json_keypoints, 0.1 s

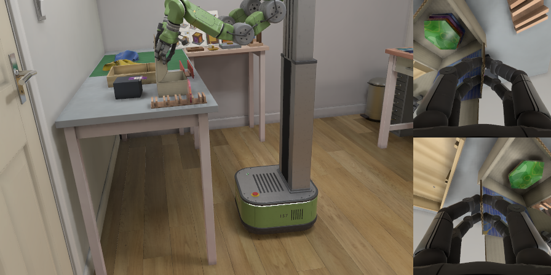R 611 -43 1077, 36 25 -90, -60 80 -2, 0, tips 18 -8 146, 18 6 146, -18 7 146, -18 -7 146. L 591 212 1075, 39 -19 -90, 48 88 2, 0, tips 18 9 146, 18 -5 146, -18 -7 146, -18 7 146. Base. Camera 501 1908 1357, -5 -93 -38, -100 8 -6
{"right": {"points": [568.3, -71.9, 1184.8, 617.3, -50.5, 1076.9, 605.2, -34.6, 1076.4], "thumb": [18.4, -7.6, 146.2], "index": [18.4, 6.2, 146.4], "middle": [-18.4, 6.6, 146.4], "ring": [-18.4, -7.1, 145.9]}, "left": {"points": [544.4, 234.5, 1183.0, 595.9, 220.8, 1075.0, 586.3, 203.2, 1074.5], "thumb": [18.3, 8.7, 146.3], "index": [18.4, -5.2, 145.8], "middle": [-18.4, -6.9, 146.1], "ring": [-18.4, 7.0, 145.6]}, "base": [0.0, 0.0, 0.000]}

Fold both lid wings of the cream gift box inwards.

{"right": {"points": [548.5, -53.9, 1181.3, 602.7, -44.8, 1074.2, 595.3, -26.2, 1073.9], "thumb": [18.4, 5.4, 139.9], "index": [18.4, -11.6, 137.4], "middle": [-18.4, -13.0, 136.7], "ring": [-18.4, 10.6, 137.3]}, "left": {"points": [527.4, 213.5, 1182.1, 583.0, 212.4, 1075.3, 578.5, 192.9, 1075.0], "thumb": [18.4, -4.8, 139.9], "index": [18.4, 12.4, 136.6], "middle": [-18.4, 12.5, 135.8], "ring": [-18.4, -9.2, 137.5]}, "base": [0.0, -0.1, 0.000]}
